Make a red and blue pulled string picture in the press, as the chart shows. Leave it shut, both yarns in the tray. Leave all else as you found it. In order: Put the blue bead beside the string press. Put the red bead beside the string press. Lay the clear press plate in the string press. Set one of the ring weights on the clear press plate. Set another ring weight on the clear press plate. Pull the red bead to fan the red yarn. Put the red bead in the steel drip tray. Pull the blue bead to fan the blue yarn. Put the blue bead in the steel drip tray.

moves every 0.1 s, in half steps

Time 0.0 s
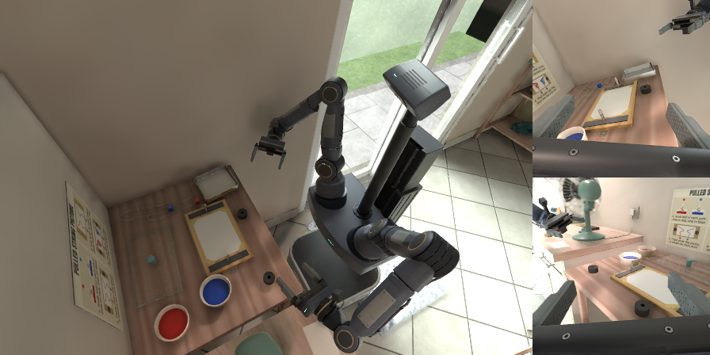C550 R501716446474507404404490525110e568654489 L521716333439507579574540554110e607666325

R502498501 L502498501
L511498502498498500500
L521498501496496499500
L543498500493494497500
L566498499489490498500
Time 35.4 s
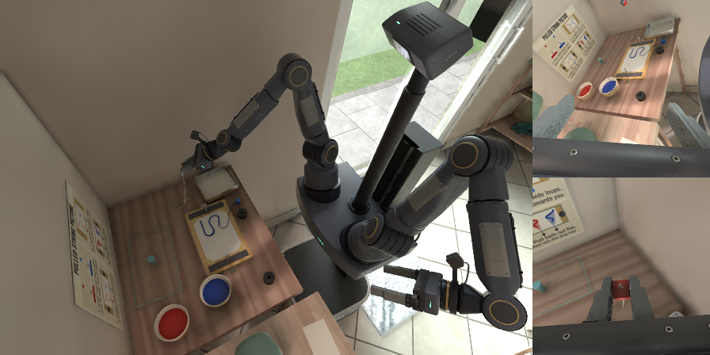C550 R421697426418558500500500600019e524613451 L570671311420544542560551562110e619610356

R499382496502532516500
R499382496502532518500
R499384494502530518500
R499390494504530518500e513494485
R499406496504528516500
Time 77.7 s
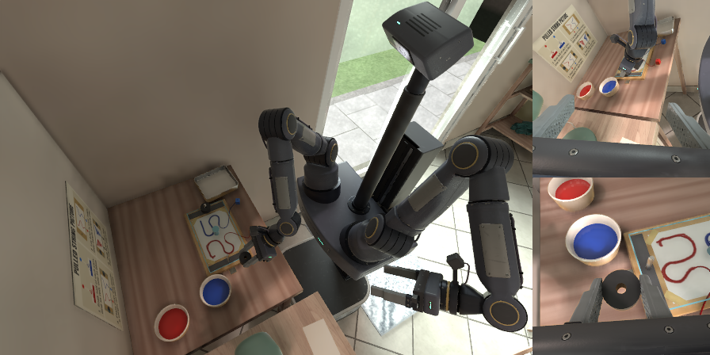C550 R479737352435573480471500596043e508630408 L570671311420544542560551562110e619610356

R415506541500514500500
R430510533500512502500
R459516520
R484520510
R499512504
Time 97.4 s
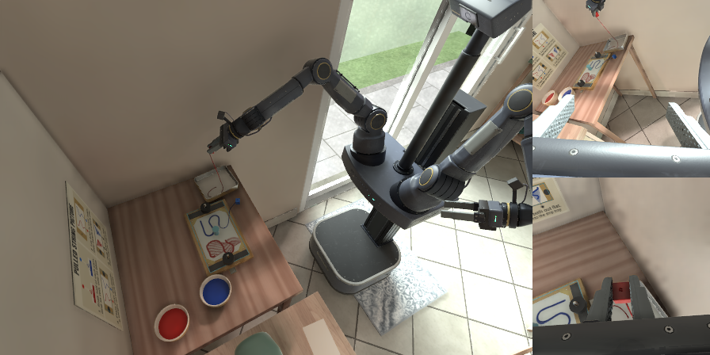C550 R444702450423564493491500600019e551639497 L632671363420544542560551562110e681610408

R502612501500494490500
R502612501500494490500
R502610501502492489500
R509606504502494491500
R516596508501496494500
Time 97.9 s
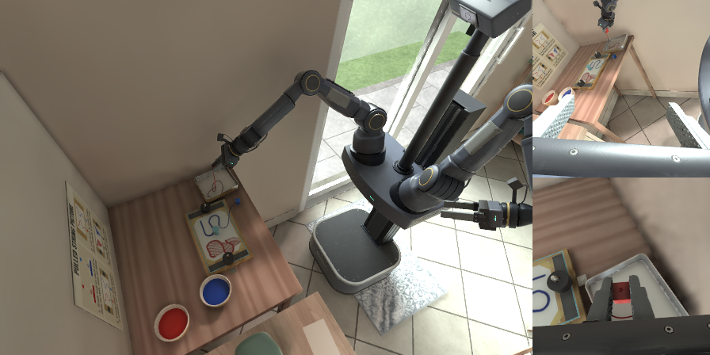C550 R445730451429570490486500599019e543650496 L632671363420544542560551562110e681610408

R527588510499496496500
R531580511
R538576512
R538570512
R529564512
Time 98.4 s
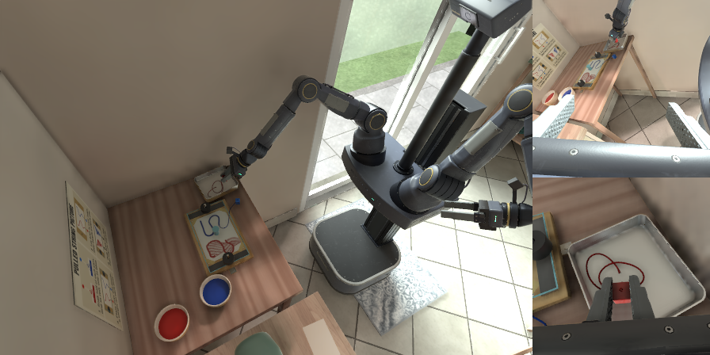C550 R453750454431571488484500599019e541654492 L632671363420544542560551562110e681610408

R518556508
R507542504
R503530503500500500516
R502512500
hold
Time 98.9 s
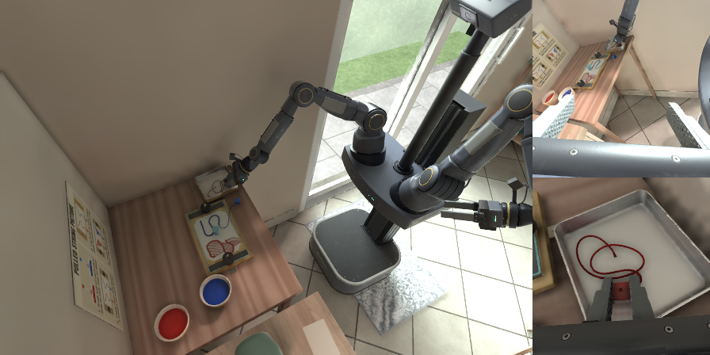C550 R454759454431571488484500599021e538660493 L632671363420544542560551562110e681610408

hold
hold
hold
hold
hold
R500488502
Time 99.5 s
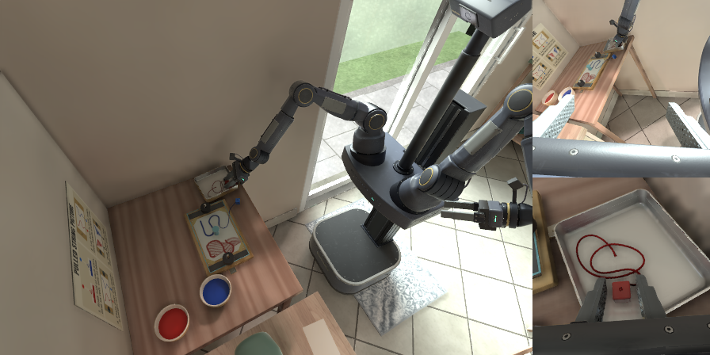C550 R454759454431571488484500599035e538660493 L632671363420544542560551562110e681610408

R500474502
R502452500e517462486
R504432499
R507414494
R513408487500502500500
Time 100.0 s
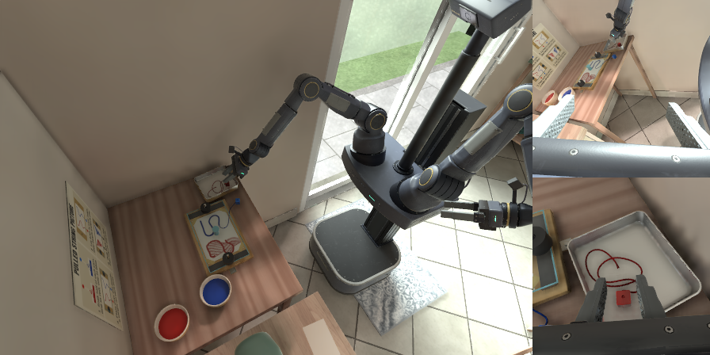C550 R454746454431571488484500599035e543650491 L632671363420544542560551562110e681610408

R530430462502504500500
R548458441501508498503
R559490427501510498500
R562508422500510498500
R557518429500508498500
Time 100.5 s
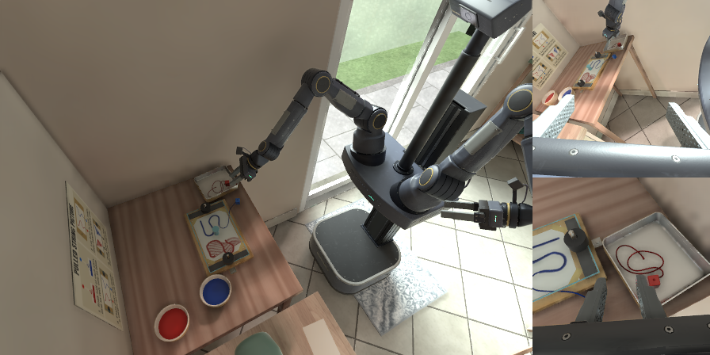C550 R466737439431572493490500600035e549642483 L632671362420544542560551562110e681610408

R548514441500508500500
R535512459
R523506474500504500500
R510502489
hold
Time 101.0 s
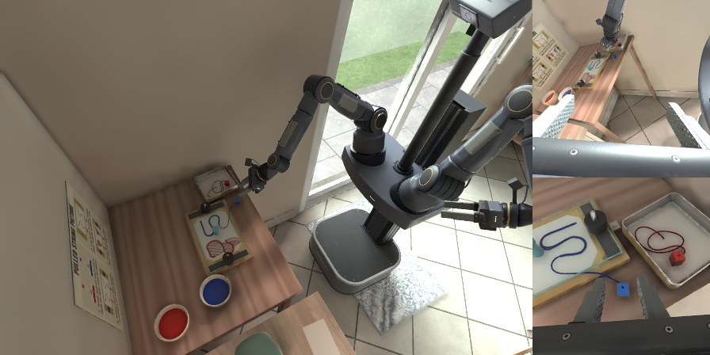C550 R473740429431572496495500600038e550643475 L632671362420544542560551562110e681610408

hold
hold
R496508501
R490522502
R482544502
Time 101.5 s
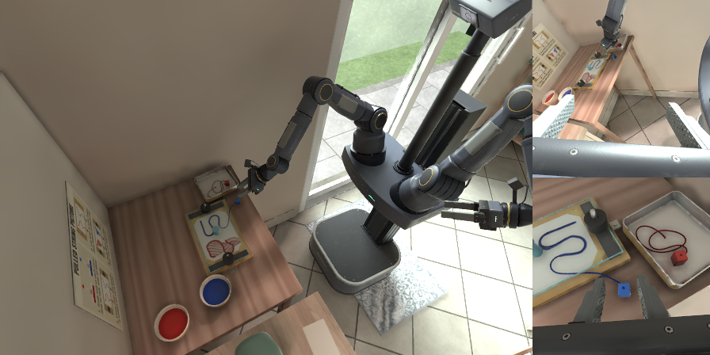C550 R472742429431572496495500600038e549645475 L632671362420544542560551562110e681610408

R478562501
R482568500
R492564502500498500500
R499548502
R502534501
